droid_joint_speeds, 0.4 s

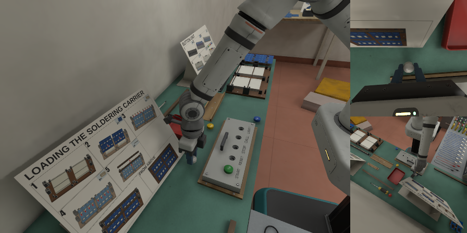R joints -20 47 101 0 32 26, 574 184 838, 0 0 -100, -11 -99 0, 28. Torso joints 539. Base. Camera 451 613 1370, 30 -73 -61, -94 -33 -6

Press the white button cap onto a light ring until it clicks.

[0.25, -0.37, 0.30, 0.00, 0.07, -0.25, 0.84, 0.000, 0.000, 0.000, 0.000]
